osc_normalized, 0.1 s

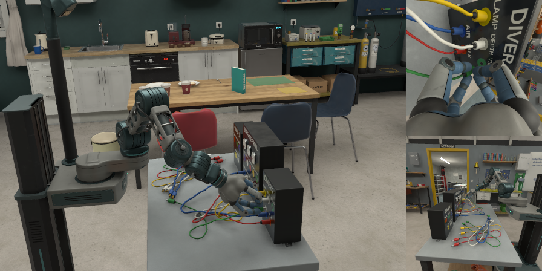R 649 -324 148, 77 1 -64, 46 -71 54, 11, tips 0 -20 157, 8 0 152, 0 10 152, -20 0 157. Base. Camera 348 -1524 862, 9 93 -35, 99 -11 -3

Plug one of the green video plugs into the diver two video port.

[0.008, -0.001, -0.002, 0.000, 0.000, 0.000, 1.00, 0.000, -0.024, 0.018, 0.033, 0.000, 0.027, 0.000, 0.036, 0.027, -0.036, 0.000, 0.028, 0.000, 0.000, 0.000]
